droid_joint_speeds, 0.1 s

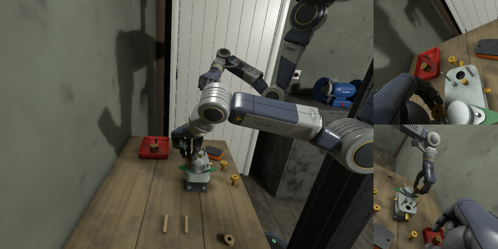R joints 42 12 -3 100 60 -110 -76, 395 -256 228, 16 27 -95, 48 82 31, 10, tips 15 29 125, 15 65 125, 6 43 74, -10 40 66, -21 39 59. L joints -7 20 -3 78 31 -75 -56, 488 37 115, 0 0 -100, -43 90 0, 17, tips 15 -32 124, 24 -64 125, 6 -64 125, -10 -42 56, -22 -42 51. Torso joints 785. Base. Camera 534 518 430, -6 -92 -39, -100 4 6

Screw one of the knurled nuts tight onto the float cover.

[0.00, 0.00, 0.00, 0.01, 0.00, -0.01, 0.00, 0.89, 0.000, 0.000, 0.000, 0.000, 0.000, 0.000, 0.000, 0.000, 0.000, 0.000, 0.000, 0.000, 0.000, 0.000, 0.000, 0.15, 0.82, -0.31, -1.12, 0.59, -0.86, -1.80, 0.97, 0.000, 0.000, 0.000, 0.000, 0.000, 0.000, 0.000, 0.000, 0.000, 0.000, 0.000, 0.000, 0.000, 0.000, 0.000, 0.000, 0.000, 0.000, 0.00]
